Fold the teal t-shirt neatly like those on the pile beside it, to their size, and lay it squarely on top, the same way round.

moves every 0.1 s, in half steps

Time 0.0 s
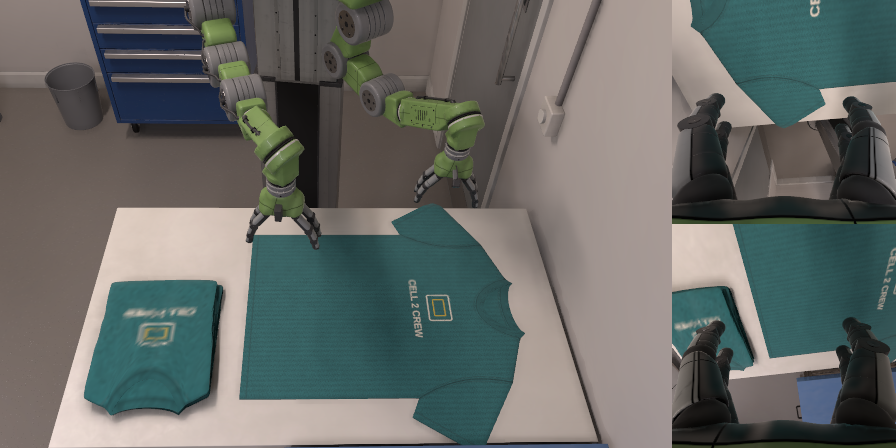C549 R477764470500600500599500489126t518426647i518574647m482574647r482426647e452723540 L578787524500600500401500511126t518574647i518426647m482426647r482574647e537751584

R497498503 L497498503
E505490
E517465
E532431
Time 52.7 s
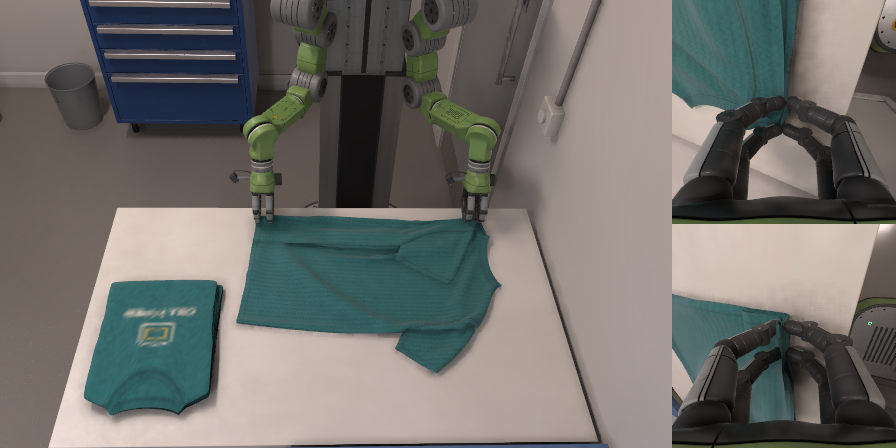C549 R457829541501593463498537593001t518490645i518507644m482509645r482492645e487781635 L606829544501593463498537593000t519509644i518494644m482492644r482506644e573786636

R500498506504500500500t500516492i500479489m500477488r500523487 L500498506502500500500t500482491i500524486m500526485r500476486
R498498506t500504498i500494498m500493497r500507497 L500498506504500500500t500496498i500506497m500508496r500494497
R500498506502500500500t500494501i500508502m500507501r500493501 L500496506t500506502i500491503m500493502r500509503
R500498506502500500500t500495501m500506501 L500496506502500500500t500506502i500490503m500492502r500510503
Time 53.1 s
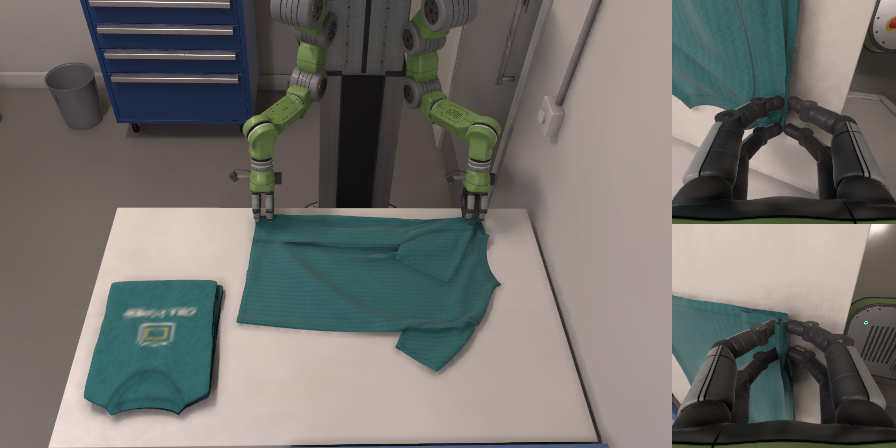C549 R457829542501593464498536593005t518488646i518509645m482510645r482490646e487781635 L606829545501593465498535593002t519511645i518493644m482491645r482508644e573786635

R500498506504500500500t500490501i500513502m500512501r500488501 L500498506502500500500t500511502i500484503m500487502r500515503
R500498506t500496500i500506501m500505501r500495501 L500498506504500500500t500504501i500494501m500495501r500506501
R500498506502500500500t500494500i500507501m500507501r500493501 L500498506t500506500i500493500m500493500r500507500
R500498506502500500500t500498500i500502500m500503500r500497500 L500498506502500500500t500502500i500498500m500498500r500502500
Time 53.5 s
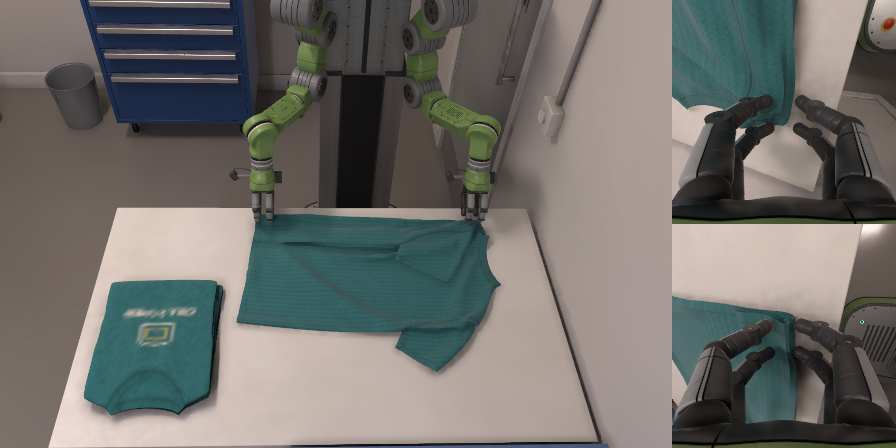C549 R457829544501594466498534594025t518479647i518520647m482520647r482480647e487781635 L606829547501594467498533594025t519521647i518479647m482480647r482521647e573785635

R500498506504500500500t500494500i500506500m500507500r500493500 L500500506502500500500t500506500i500494500m500493500r500506500
R500498506t500498500i500502500m500502500r500498500e498504496 L500498506504500500500t500502500i500498500m500498500r500502500
R500498506502500500500t500494500i500507500m500506500r500494500e498506496 L500498506t500507500i500493500m500493500r500507500e502492498
R500498506504500500500t500498500i500503500m500502500r500498500 L500498504502500500500t500502500i500498500m500498500r500502500
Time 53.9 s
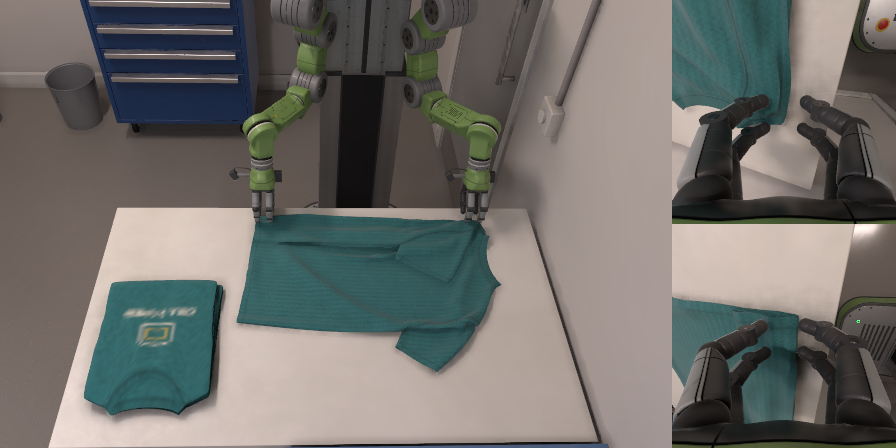C549 R457828545501595468498532595036t518474647i518526647m482525647r482474647e487781634 L606828548501595469498531595037t519526647i518474647m482474647r482526647e573785635

Rt500493500i500507500m500507500r500493500 L500498506502498500500t500506500i500493500m500493500r500507500
R500500506504500500500 L500498506504498500500t500505500
R500496506506500500500 L500496506506500500500
R500492506508500500500m500502500 L500494506508500500500
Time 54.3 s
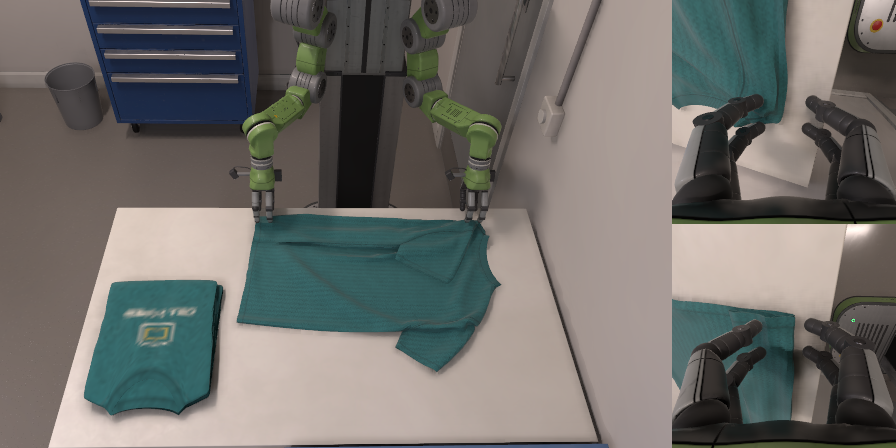C549 R457828546501596472498528596046t518468647i518531647m482531647r482469647e486781634 L606828549501596472498528596047t519532647i518469647m482469647r482531647e573784635

R500488504510500500500 L500490506510500500500
R500486504510500500500 L500484504510500500500
R500480502510500500500 L500480502510502500500
R500474502510500500500 L500476500510500500500
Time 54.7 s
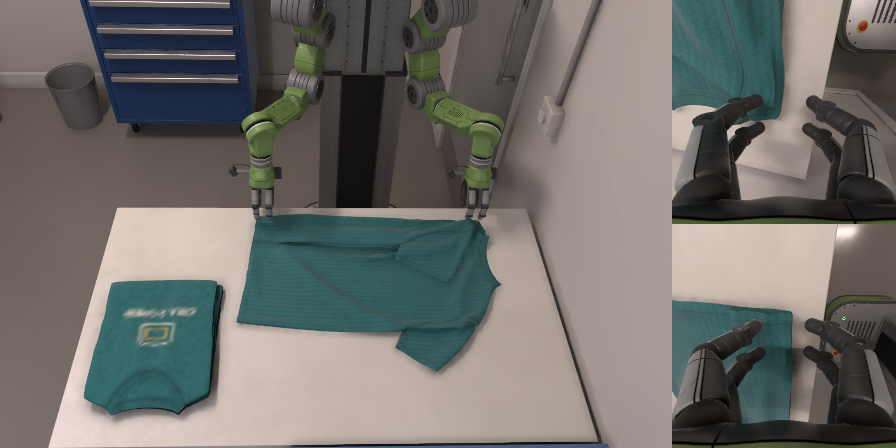C549 R457824547500598479498521598047t518468647i518531647m482531647r482469647e485780630 L606825550501598479498521598048t519532647i518469647m482469647r482531647e575783632

R500470500510500500500 L500470500510500500500
R500466500510500500500 L500464500510500500500
R500460498510500500500 L500460498510500500500
R500458496510500500500 L498458496510500500500
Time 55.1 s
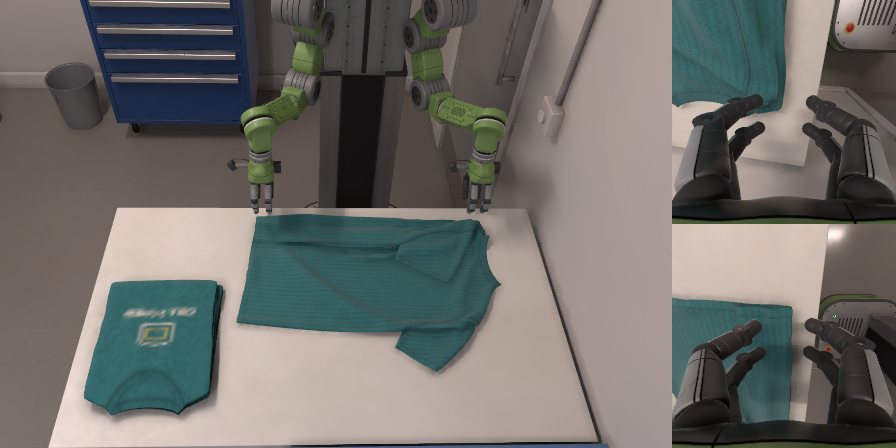C549 R457817546500599486499514599047t518468647i518531647m482531647r482469647e483777625 L606817549501599486498514599048t519532647i518468647m482469647r482531647e578781626

R500458494510500500500 L500458494510500500500
R500458494510500500500 L500458494510500502500
R500456494510500500500 L500456494510500502500
R500460494508500500500 L500460494508500500500
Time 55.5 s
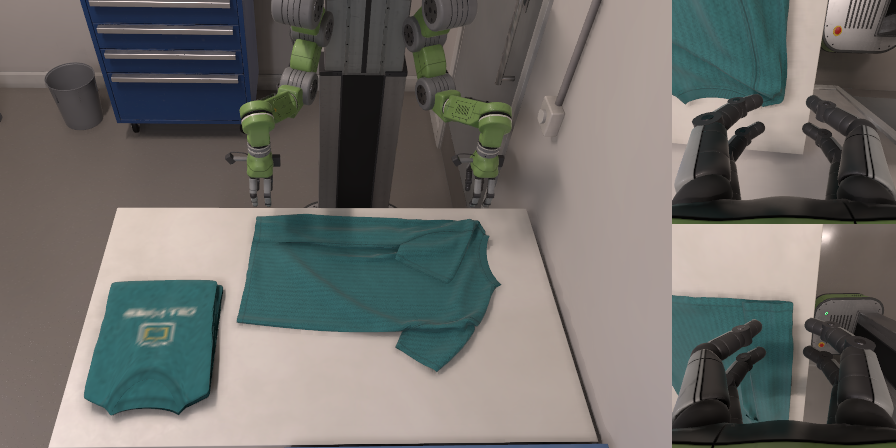C549 R457808545500600493498507600047t518468647i518531647m482531647r482469647e480772619 L606808548500600493498507600048t519532647i518468647m482469647r482531647e580775620

R500474498 L500474496
L500490500502500500500
R500498502
Re500502498 Le498488504
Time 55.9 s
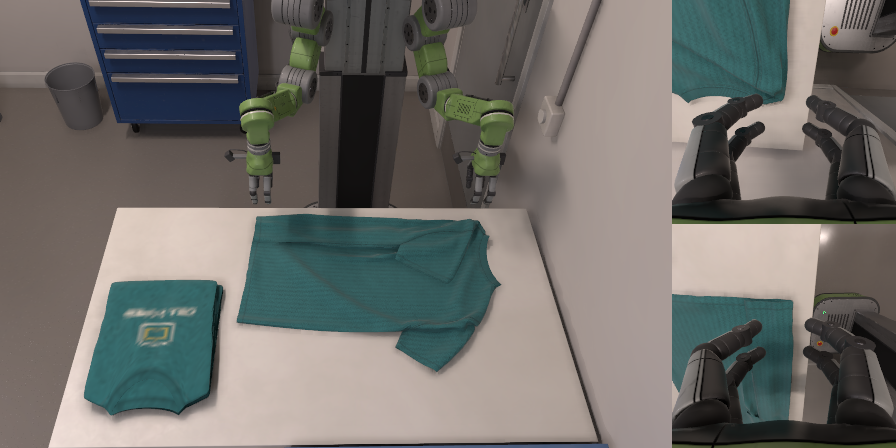C549 R457806545500600494499506600047t518468647i518531647m482531647r482469647e480769617 L606806548500600494498506600048t519532647i518468647m482469647r482531647e581772618

hold
R500500502
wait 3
R500500502
R498502502
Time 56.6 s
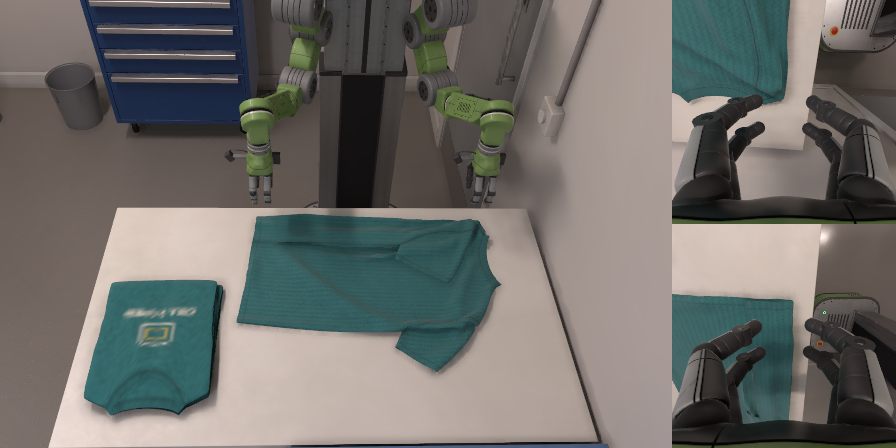C549 R457806545500600494499506600047t518468647i518531647m482531647r482469647e480770617 L606806548500600494498506600048t519532647i518468647m482469647r482531647e581771619

hold
R500500502502500500500
hold
R500498502
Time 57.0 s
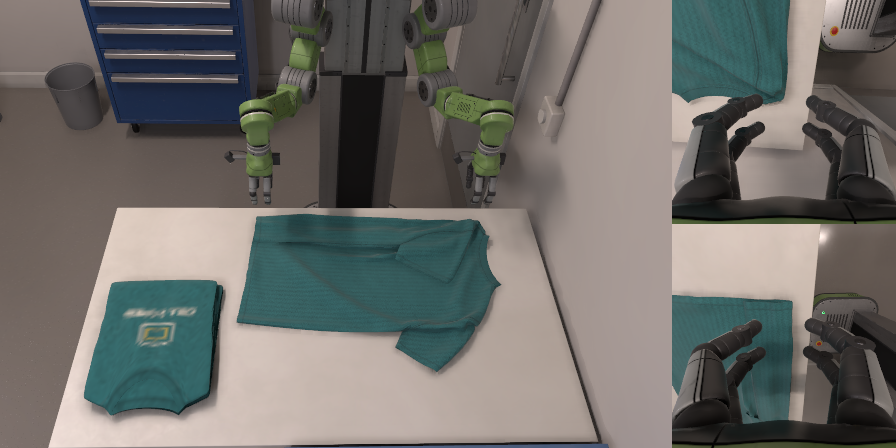C549 R457806545500600495499505600047t518468647i518531647m482531647r482469647e480770617 L606806548500600494498506600048t519532647i518468647m482469647r482531647e581771619

hold
Re498512496
hold
Re498512494
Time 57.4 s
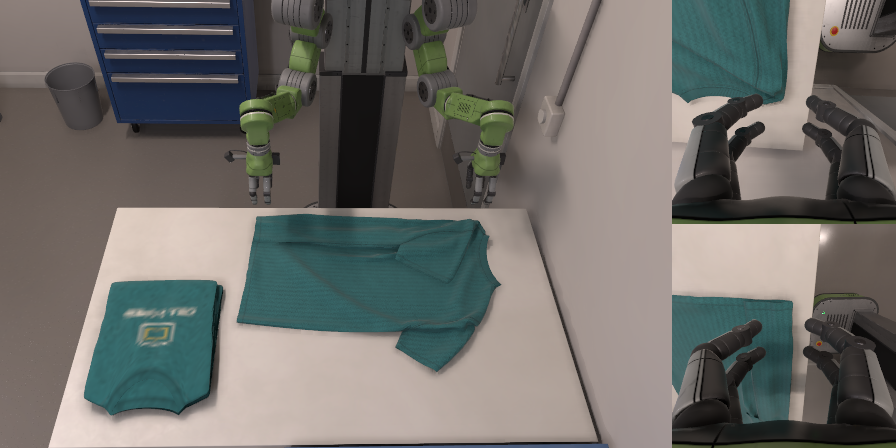C549 R457806545500600495498505600047t518468647i518531647m482531647r482469647e479771616 L606806548500600494498506600048t519532647i518468647m482469647r482531647e581771618

L500498502
hold
hold
hold
B501500500
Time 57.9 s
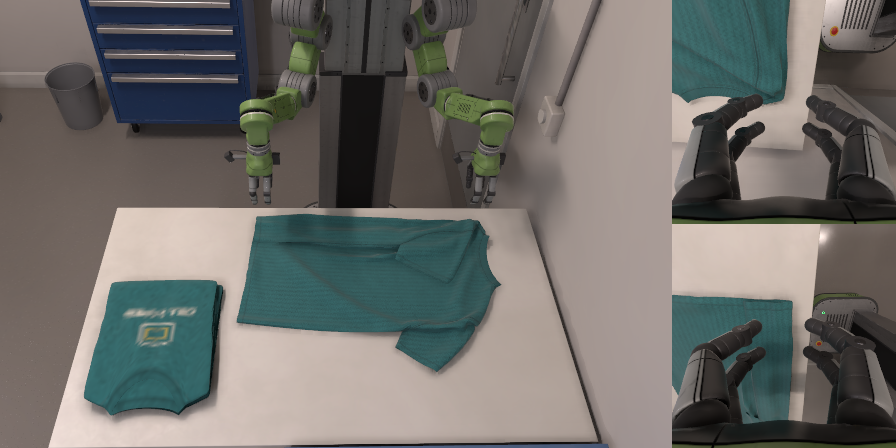C549 R457806545500600495498505600047t518468647i518531647m482531647r482469647e479772616 L606806548500600494498506600048t519532647i518468647m482469647r482531647e581771618

B508500500
B521500500
B534500500
B543500499
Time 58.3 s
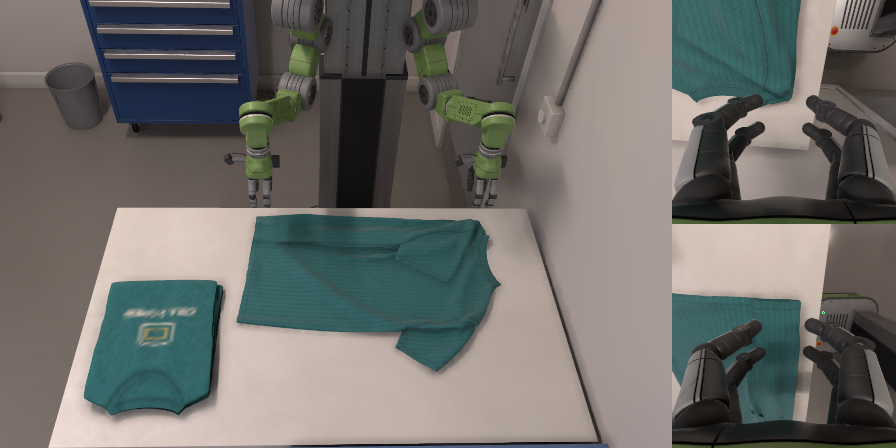C549 R457805539500600494499506600047t518468647i518531647m482531647r482469647e479772608 L606805542500600493498507600048t519532647i518468647m482469647r482531647e581771611

B550500499
B554500499
B553500500
B548500500
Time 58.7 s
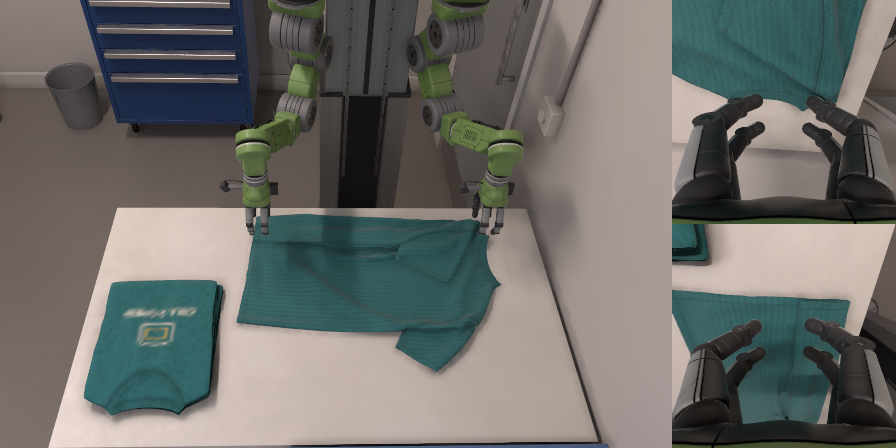C549 R457807515500600495499505600047t518468647i518531647m482531647r482469647e480772587 L606806517500600494498506600048t519532647i518468647m482469647r482531647e581771589

B541500499
B530500499
B518500500
hold
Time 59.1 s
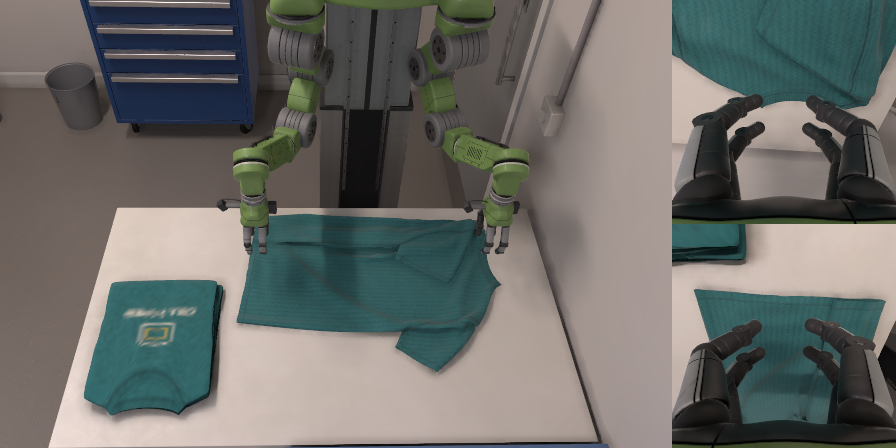C549 R457807501500600495499505600047t518468647i518531647m482531647r482469647e480772574 L606806504500600495498505600048t519532647i518468647m482469647r482531647e581771576

hold
hold
hold
hold
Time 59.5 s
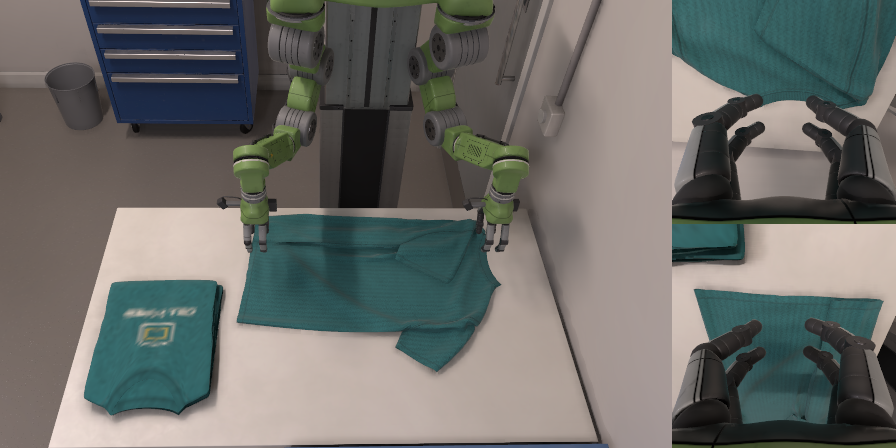C549 R457806503500600495499505600047t518468647i518531647m482531647r482469647e480772573 L606806505500600494498506600048t519532647i518468647m482469647r482531647e581771575

hold
hold
hold
hold
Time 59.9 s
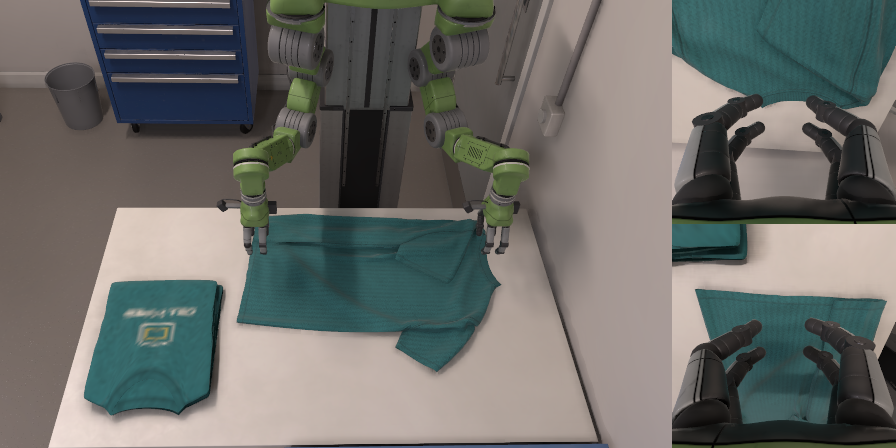C549 R457806501500600495499505600047t518468647i518531647m482531647r482469647e480772573 L607806504500600494498506600048t519532647i518468647m482469647r482531647e581771575

R500498502 L498498500
R500500496 L496500492
R498500490 L490500484e502490490
R498500484t500501500m500499500 L486500476
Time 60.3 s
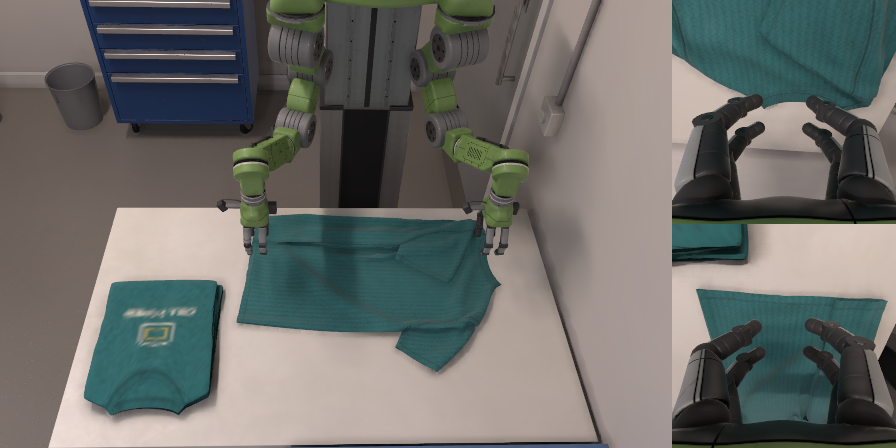C549 R457806501500600495499505600047t518468647i518531647m482531647r482469647e480772572 L606806502500600494498506600048t519532647i518468647m482469647r482531647e582771574

R498500480502500500500 L481498468500500500500
R498502478i500499500r500501500 L477500460502500500500
R496500472500502500500t500501500 L473500452
R497504468500502500500m500499500 L469500443t500499500i500501500m500501500r500499500
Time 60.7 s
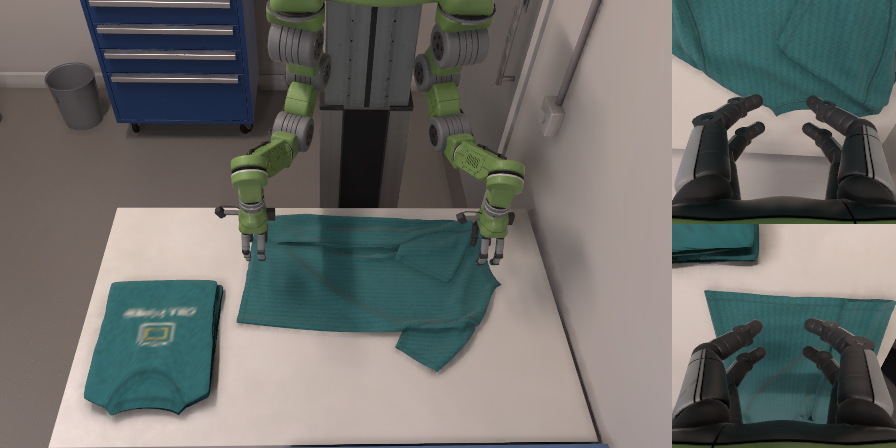C549 R457807495500600496499504600046t518469647i518531647m482531647r482469647e478771567 L601806494500600496498504600048t519532647i518468647m482469647r482531647e583770566

R497504464502502500500t500505499i500493499m500493499r500507499 L465500437500500500500
R497506462t500502500i500498500m500498500r500502500 L463502433e501490440
R497508460t500505499i500492498m500493498r500507498 L463502431500500500500
R497510462500500500500t501500500i500499500m500499500r500501500 L463504431500500502500t500499500
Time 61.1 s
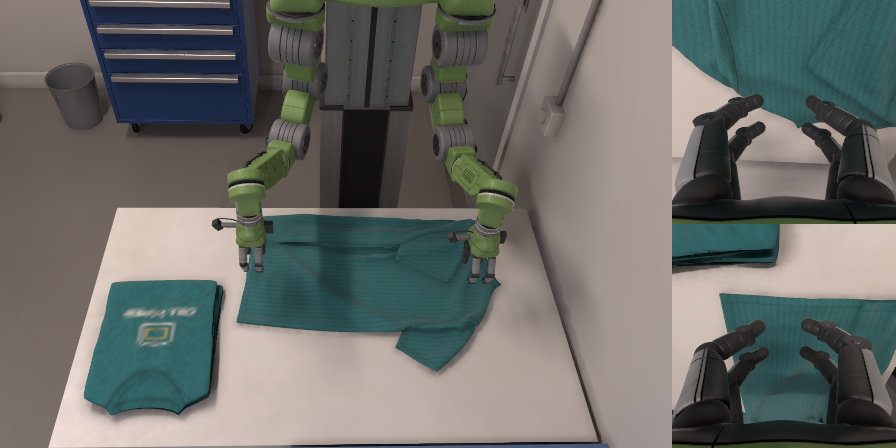C549 R456808487500600498500502600037t518473646i518526646m482526646r482473646e476771558 L593807479501600498498502600046t519531647i518469647m482469647r482531647e583768554

R497510464502500500500i500501500m500501500r500499500 L463504431500500502500
R497510466502502500500t500500501i500502501m500502501r500498501 L463504433500500500500i500501500m500501500
R497510466 L463506433500500500500
R497512468500502500500r500501500 L465508435500500500500r500499500
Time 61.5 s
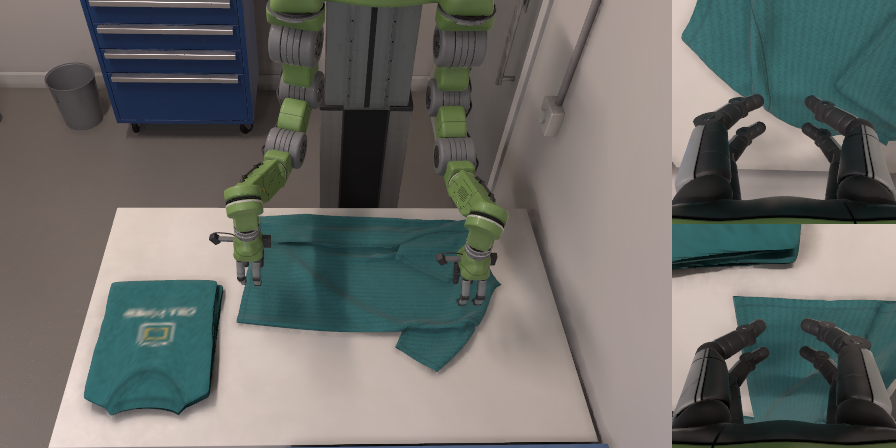C549 R455811479500600500501500600037t519473647i518527647m482527646r482473647e474771550 L585809465500600500498500600045t519530647i518470647m482470647r482531647e582766539

R497514468m500499500r500501500 L465508435
R496516470500502500500t500501500i500499500 L467510435t500499500i500501500m500501500
R496518470500504500500r500501500 L467518437498500502500
R494522472498504500500 L469526439r500499500
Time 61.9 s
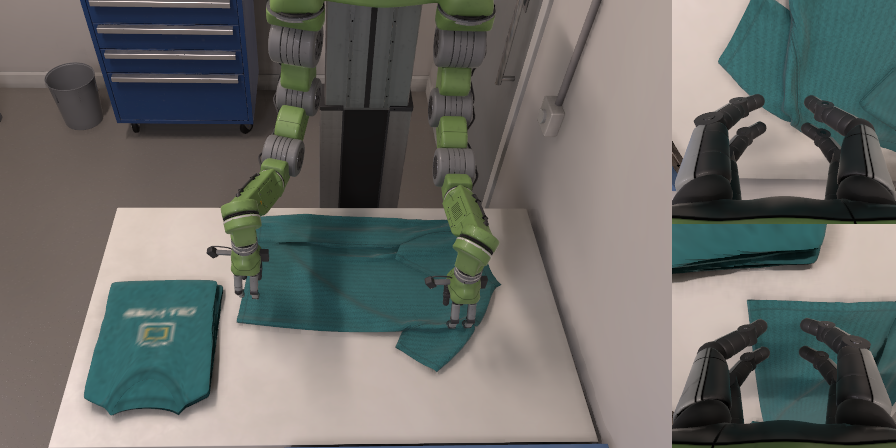C549 R454815472500600501503499600035t518474647i518526647m482526646r482474647e473772544 L578812451501600501498499600043t519529647i518470647m482471647r482530647e579763526

R496524474498504500500i500499500m500499500 L471532444
R496524478t500501500 L475532450
R498522482498502500500r500501500 L477532458
R498518486498502500500 L483528464t500499500i500501500
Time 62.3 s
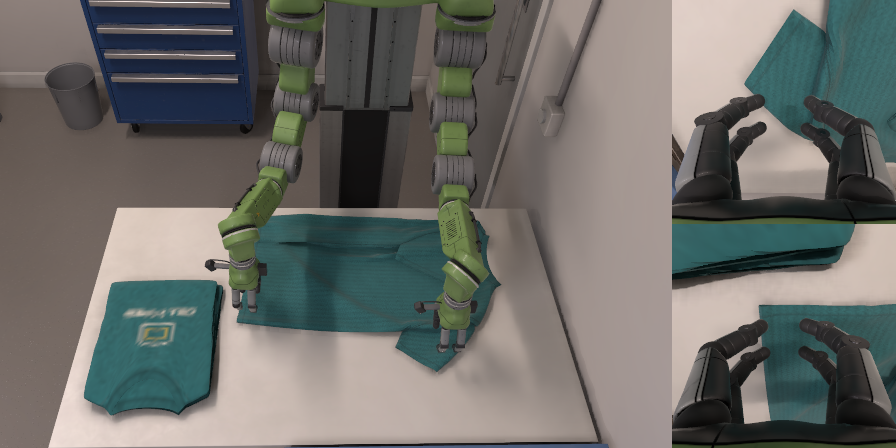C549 R453820466500600501505499600034t518475647i518525647m482525646r482475646e472773540 L572819439500600501498499600043t519529647i518471647m482471647r482529647e576759516

R498514490498502500500 L486522472
R500512494 L490518478
R500506496 L494512486
R500502498500502500500 L496506494
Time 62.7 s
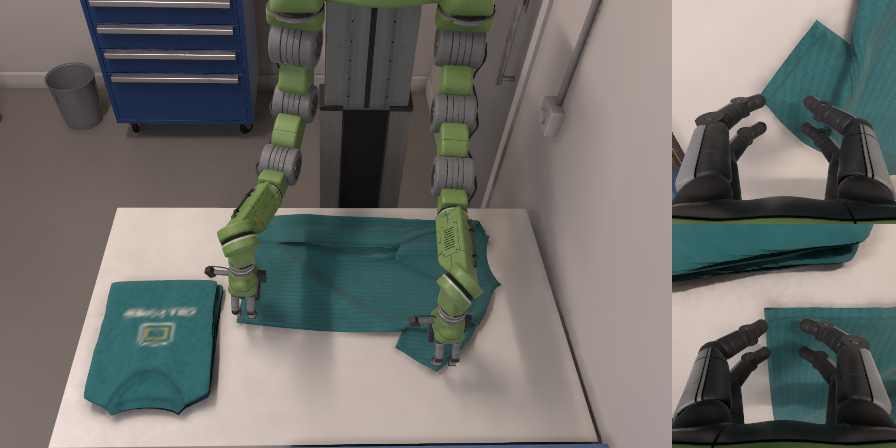C549 R453823464500600500506500600033t518476647i518525647m482525646r482475646e472774538 L569823434500600500498500600041t519528647i518471647m482471647r482529647e575756511

R500500500 L500502500
hold
L502498502500500500500
hold
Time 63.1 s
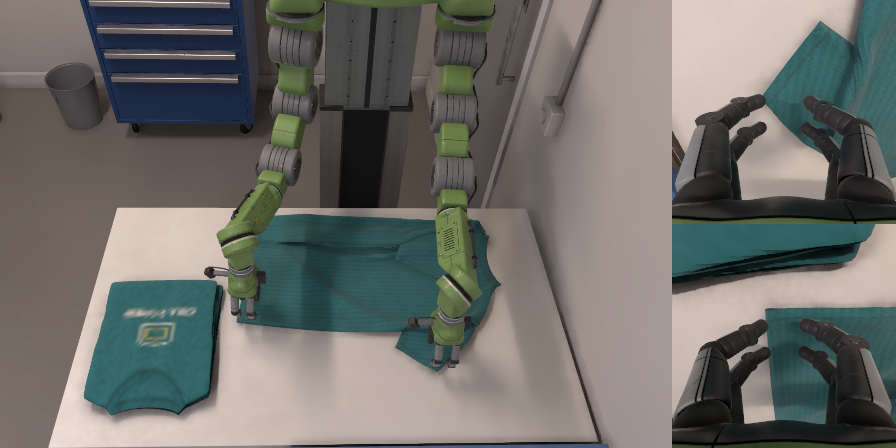C549 R453824464500600500507500600033t518476647i518525647m482525646r482475646e471774538 L569824433500600500498500600041t519528647i518472647m482471647r482529647e575755511

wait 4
R502498502
hold
hold
hold
L500500504
R502500502 L500500506
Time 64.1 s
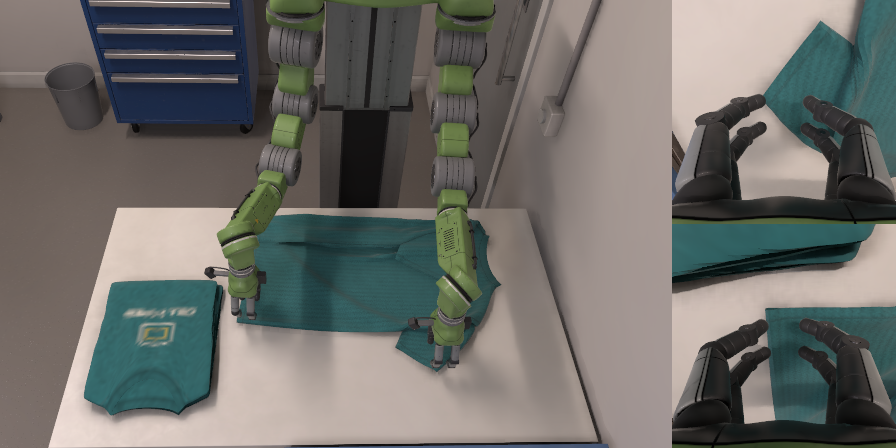C549 R453824464500600500507500600033t518476647i518525647m482525646r482475646e471774538 L569824433500600500498500600041t519528647i518472647m482471647r482529647e575755511

R502502504 L498502508
R502506504 L498504510
R500508506 L498508512
R502510506 L496510512
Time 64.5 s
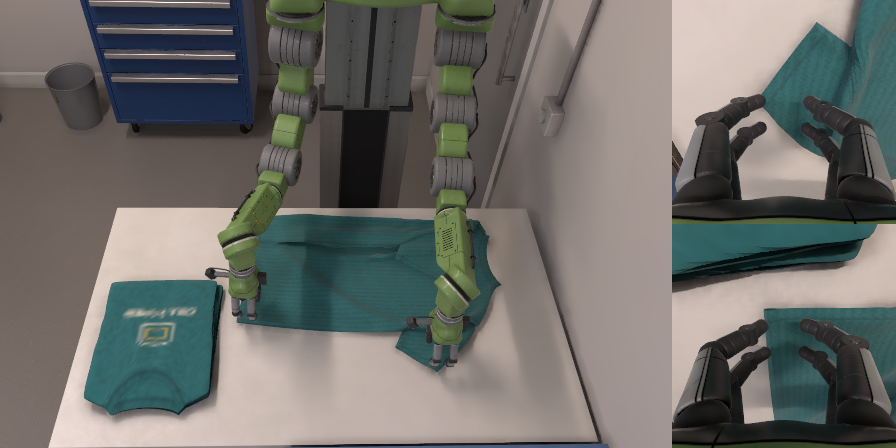C549 R453825464500600500507500600033t518476647i518525647m482525646r482475646e472774539 L569825435500600500498500600041t519528647i518472647m482471647r482529647e575757512

R502514506 L496512512
R502516504 L496514512
R500516504 L498516510
R500516504 L500516508
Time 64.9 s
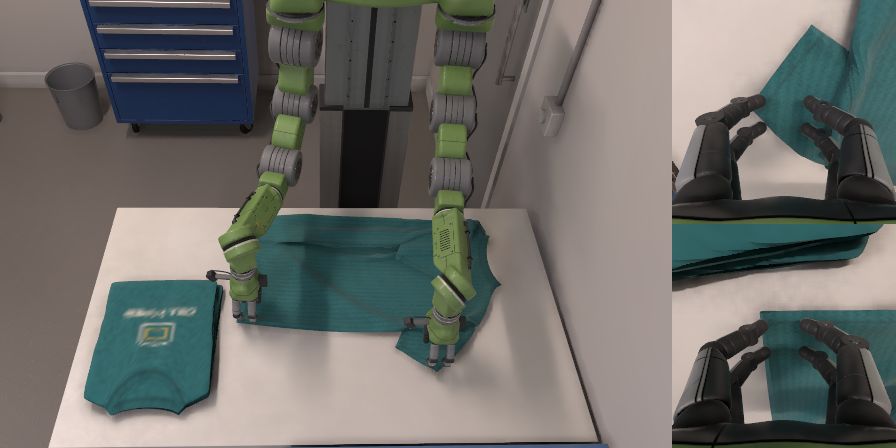C549 R453829465501600500507500600033t518476647i518525647m482525646r482475646e472775539 L567828436500600500498500600041t519528647i518472647m482471647r482529647e574759514

R500514504 L500516506
R502512504 L500514504
R502510502 L500512504
R502506502 L502508502
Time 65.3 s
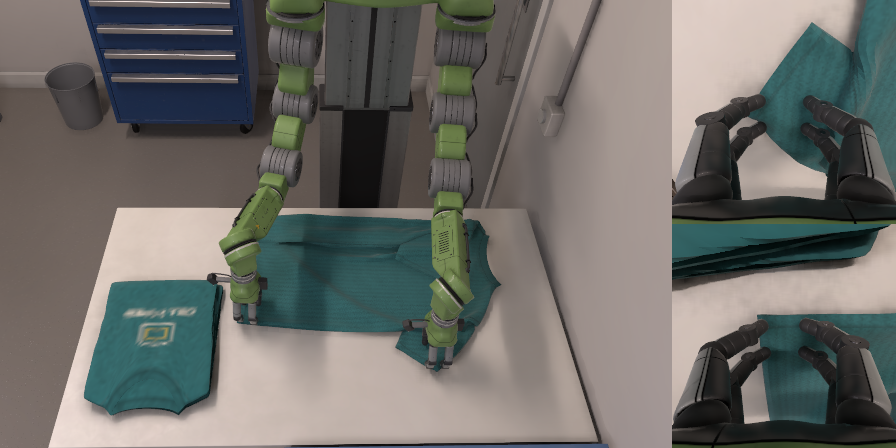C549 R453832465500600500507500600033t518476647i518525647m482525646r482475646e472776540 L567832437500600500498500600041t519528647i518472647m482471647r482529647e574760514

R500504502 L502504502
R500502502 L502502504
hold
hold
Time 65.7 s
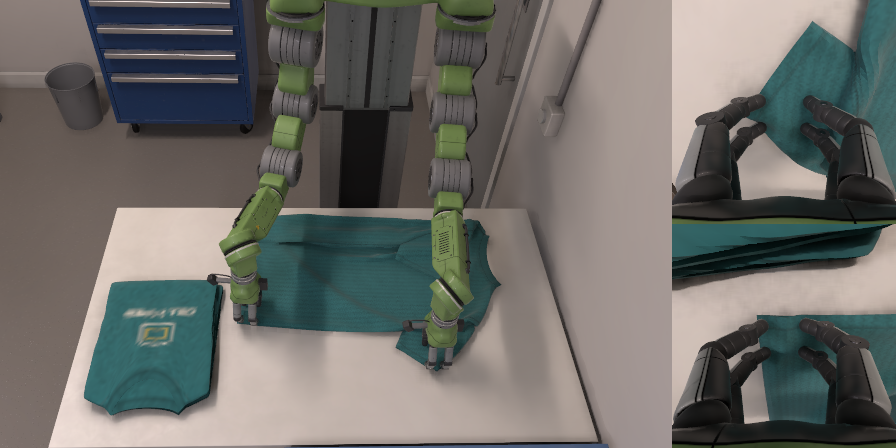C549 R453832465500600500507500600033t518476647i518525647m482525646r482475646e472777540 L567832437500600500498500600041t519528647i518472647m482471647r482529647e574760514

Rt500501500i500498500m500498500r500502500 L500500502t500498500i500502500m500503500r500498500
Rt500506498i500492498m500492498r500508498 Lt500494498i500509498m500509498r500491498
Rt500512496i500483495m500484495r500516495 Lt500488496i500517495m500517495r500483495
Rt500515495i500480493m500480493r500520493 Lt500487496i500519494m500518494r500481494
Rt500508498i500489497m500489497r500510497 Lt500493499i500509498m500509498r500491498
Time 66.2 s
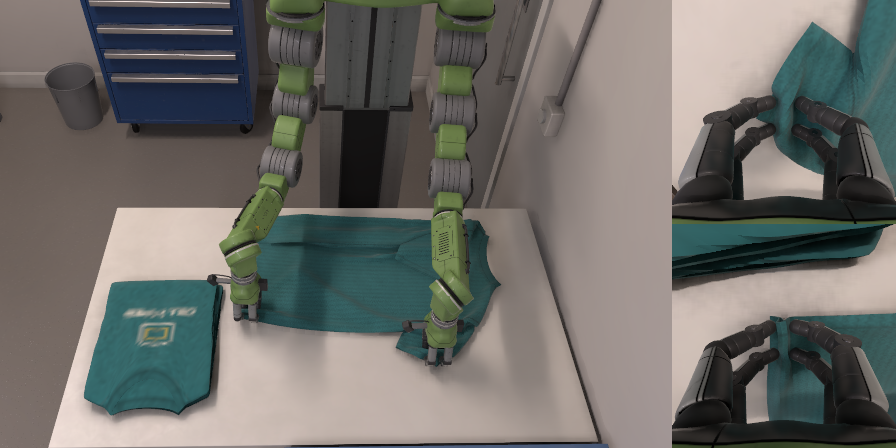C549 R453832465500600500507500600013t518485644i518514644m482514643r482486643e472777540 L567833437500600500498500600020t519519644i518484644m482483644r482517644e574760514

Rt500502501i500498501m500498501r500502501 Lt500499500i500501500m500501500r500498500
Rt500499502i500502502m500502502r500498502 Lt500504502i500493503m500494503r500505503
Ri500503502m500503502r500498502 Lt500508503i500488504m500490504r500510504
Rr500498502 Lt500508502i500488503m500489503r500511503
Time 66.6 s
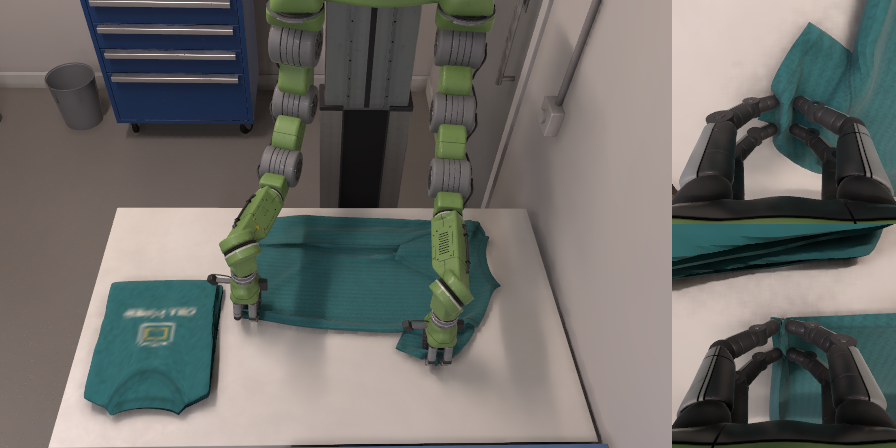C549 R453832465500600500507500600006t518488645i518510644m482511644r482490644e472777540 L567833437500600500498500600020t519519645i518483645m482483645r482516645e574760514

Rt500499501i500503502m500502502r500498502 Li500492502m500493502
Rm500502501r500498501 Lt500502501r500506501
Rt500499501i500503501m500502501r500498500 Lt500497500i500505499m500505499r500495499
Rt500497501i500504501m500504501r500496501 Lt500489497i500516495m500516495r500484495
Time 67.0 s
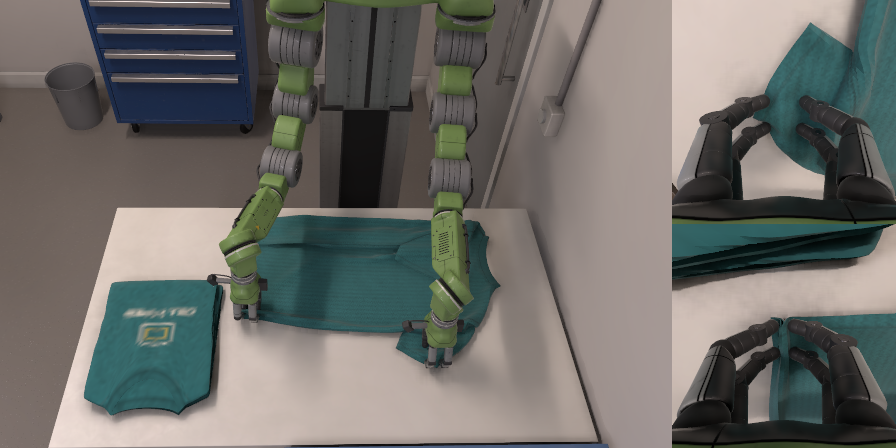C549 R453832465500600500507500600009t518487646i518512645m482513645r482487646e472777540 L567832437500600500498500600030t519523646i518477646m482477646r482522646e574760514

Rt500494501i500506501m500505501r500495501 Lt500483494i500525490m500525490r500474490
Rt500494501i500506501m500505501r500495501 Li500518493m500518493r500481493
Ri500506501m500505501 Lt500496500i500506500m500507499r500493499
Ri500505501 Lt500500501i500499502m500503500r500497500
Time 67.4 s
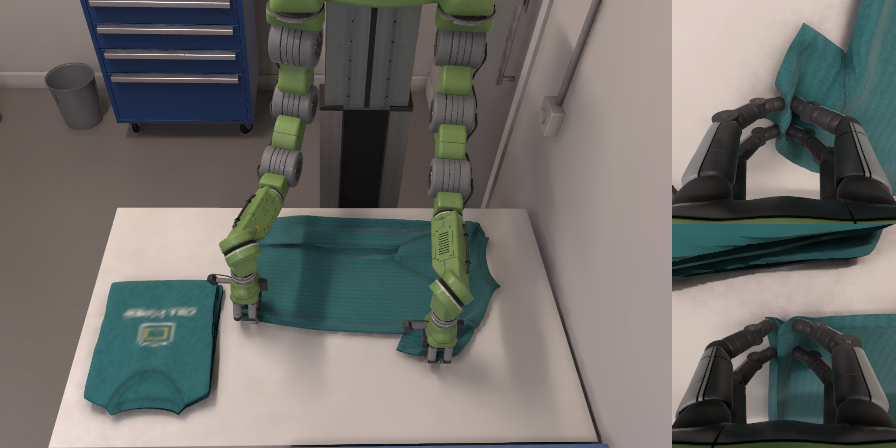C549 R453832465500600500507500600021t518481647i518518646m482518646r482482646e472777540 L567833437500600500498500600002t519511643i518494641m482490643r482509643e574760514

Rt500501500i500502501m500501501r500501500 Lt500501501i500498502m500502500r500498500
Lt500503501i500494502m500497501r500503501
Rt500506498i500493498m500493498r500507498 Lt500507503i500489504m500492503r500509503
Rt500509496i500487495m500487495r500513495 Lt500507502i500488503m500490503r500510503
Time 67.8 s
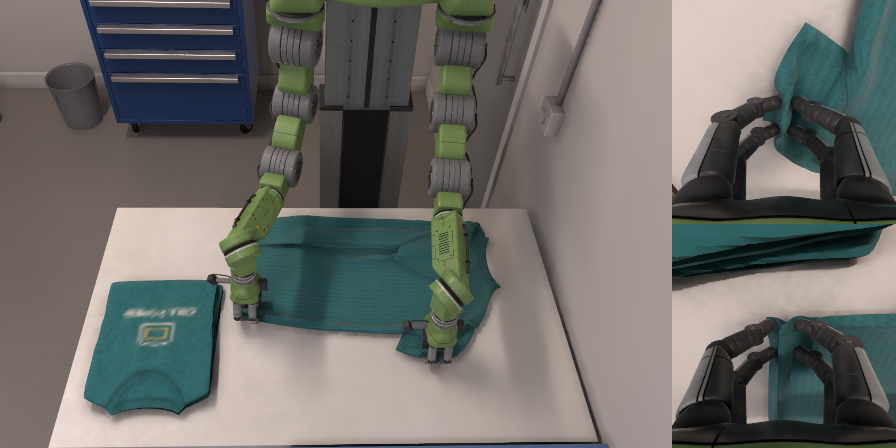C549 R453832465500600500507500600019t518483646i518518646m482518646r482484646e472777540 L567832437500600500498500600012t519515645i518488645m482487645r482513645e574760514

Rt500507497i500489496m500489496r500510496 Li500492502r500508502
Rt500502500i500496499m500496499r500503499 Lt500503500r500506501
Rt500501501r500501500 Lt499500500i500500501m500501500r500501500
Ri500500501 Lt500494499i500508498m500509498r500492498
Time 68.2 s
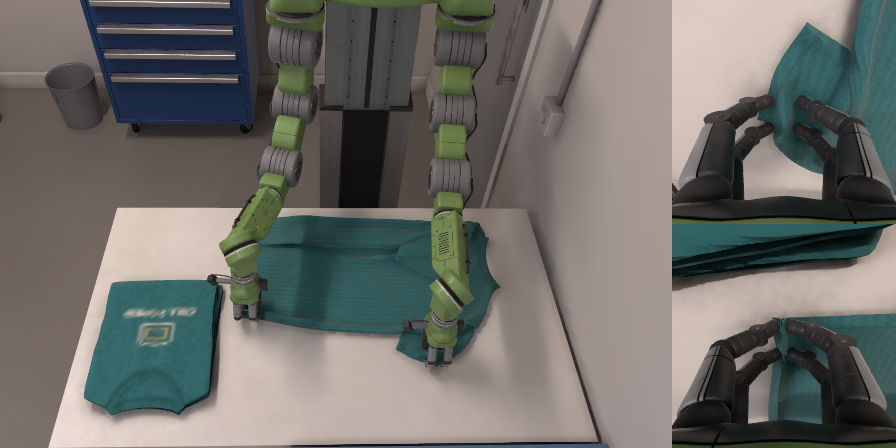C549 R453832465500600500507500600004t518489644i518509643m482510644r482490644e472777540 L567832437500600500498500600024t519520646i518480646m482480647r482519646e574760514

Rt500500501i500501501m500500501r500500501 Lt500487495i500518493m500518493r500481493
Ri500501501m500501501 Lt500482492i500526488m500526488r500474488
Ri500501501r500500501 Lt500487495i500517492m500518492r500482492
Rt500499500i500502501m500501501r500499501 Lt500492498i500510496m500512495r500487495
Rt500498501i500502502m500502502r500498502 Lt500491497i500513495m500515494r500484494
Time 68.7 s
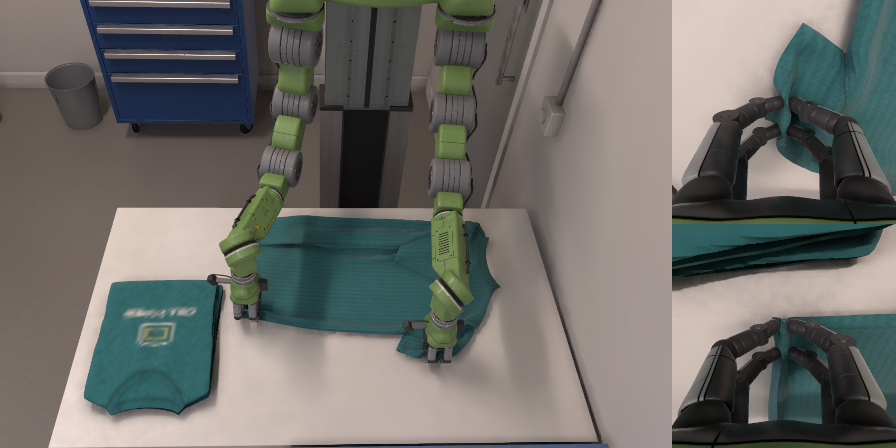C549 R453832465500600500507500600007t518488646i518511645m482512646r482488646e472777540 L567833437500600500498500600002t518510644i518492643m482491643r482509644e574760514

Rt500502499i500497499m500497499r500504499 Lt500484492i500522488m500524487r500475487
Rt500508497i500490496m500490495r500511495 Lt500486493i500520490m500522489r500478489
Rt500510496i500487494m500486494r500514493 Lt500488495i500516493m500518492r500481491
Rt500509497i500488495m500487495r500513494 Lt500486494i500518491m500520490r500479490
Rt500515493i500479489m500479490r500521489 Lt500480490i500527484m500529483r500471483
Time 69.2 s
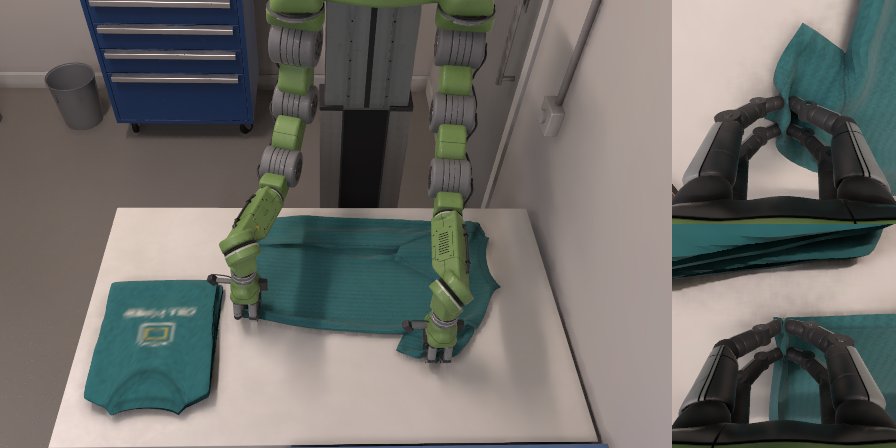C549 R453832465500600500507500600000t518492645i518508644m482508644r482492644e472777540 L567832437500600500498500600001t518510645i518493643m482492644r482508644e574760514

Rt500518490i500474485m500474485r500527484 Lt500476486i500532479m500534478r500466477
Rt500523486i500467479m500468479r500533478 Lt500471482i500538472m500540471r500460470
Rt500527483i500463474m500464474r500538473 Lt500471481i500538471m500540470r500459469
Rt500529480i500461470m500461470r500541469 Lt500470481
Rt500530479i500460469m500460469r500541468 Li500539471
hold
Lm500541469
Lt500471480
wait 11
L502496504
R502496502 L502490504
R502494504498500500500 L502486506498500500500
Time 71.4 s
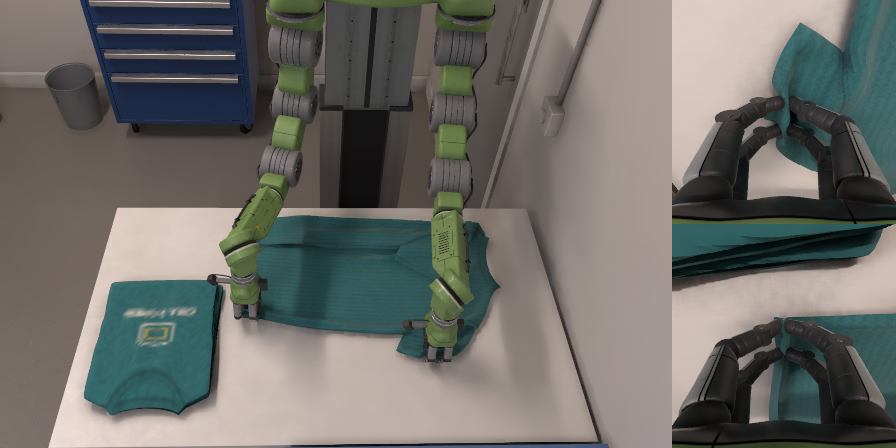C549 R453832465500600500507500600000t518492645i518508644m482508644r482492644e472777540 L567832437500600500498500600000t518509644i518493643m482492644r482508644e574760514

R500492504 L502482508
R500490504 L504480512498500500500
R500486504498500500500 L504474512
R500486506 L504472514498500500500
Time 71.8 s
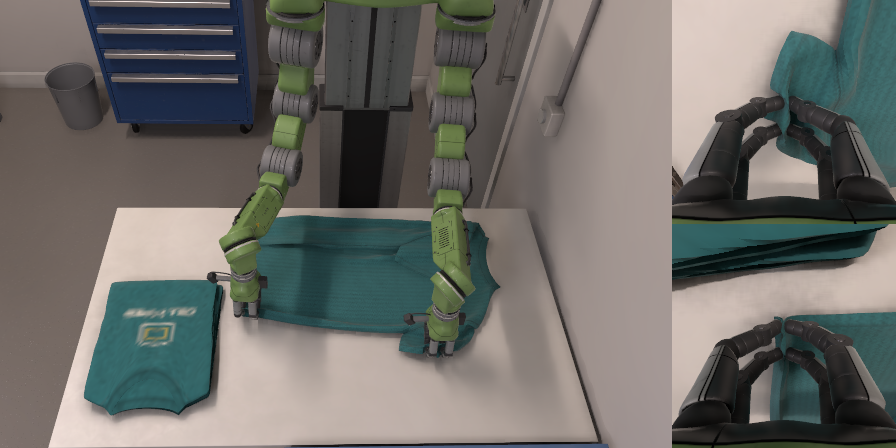C549 R453831466501600499507501600000t518492645i518508644m482508644r482492644e472777541 L568828439500600498498502600000t518509644i518493643m482492644r482508644e575762517

R500486508496500500500 L504468516498500500500
R502486508 L504466518
R502484508496500500500 L506464522498500500500
R500482508 L506462524496500500500
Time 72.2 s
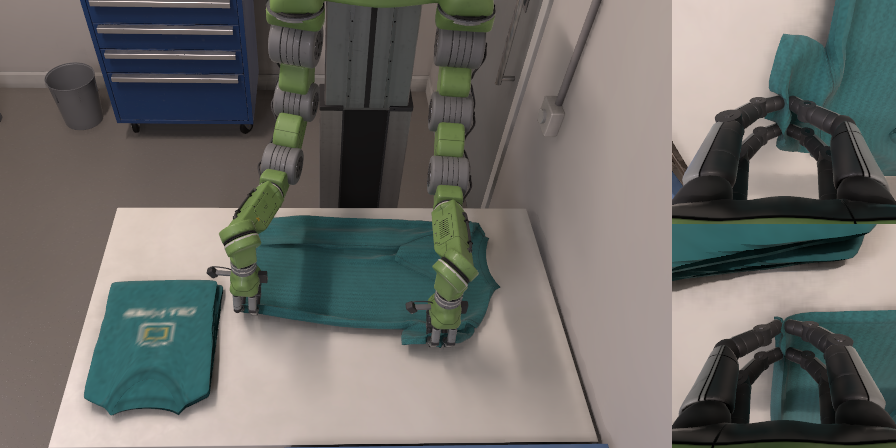C549 R453828467500600496507504600000t518492645i518508644m482508644r482492644e472777543 L569821442500600496498504600000t518509644i518493643m482492644r482508644e575765521

R500482512496500500500 L506460528496502500500
R502482512 L504458530496502500500
R502482514496500500500 L503460532496502500500
R502482514496500500500 L505462532
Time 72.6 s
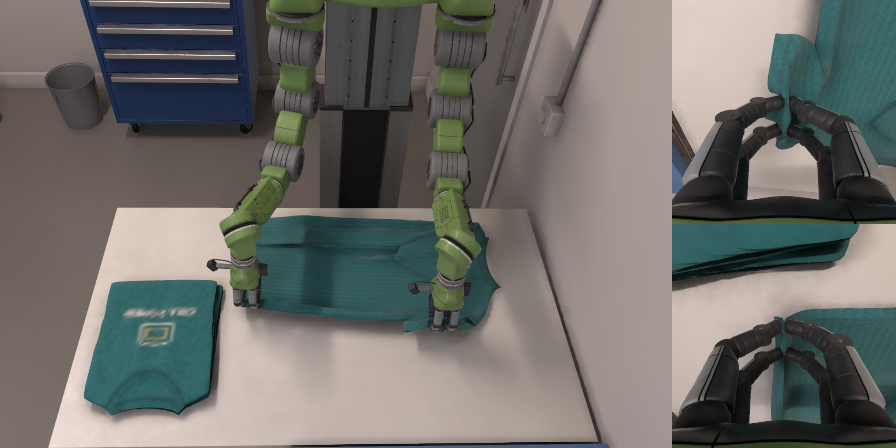C549 R453824469501600494507506600000t518492645i518508644m482508644r482492644e473777546 L569812448500600492499508600000t518509644i518493643m482492644r482508644e576767528

R500484514494500500500 L505464534498502498500
R500486516 L505466534496502498500
R502488516496500500500 L503468536496504500500
R502488516494500500500 L505470538496502500500
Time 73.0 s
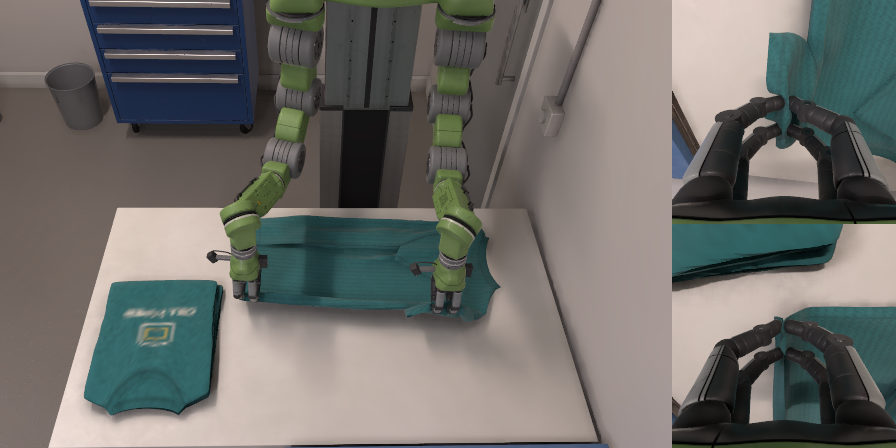C549 R453821471501600491507509599000t518492645i518507644m482508644r482492644e474778550 L570806454500599489501511599000t518509644i518493643m482492644r482508644e576768534

R502488518494500500500 L505470540496502500500
R500486518496500500500 L503470540496502500500
R500488520496500500500 L503470542496502498500
R500490520494500500500 L503472544496502498500
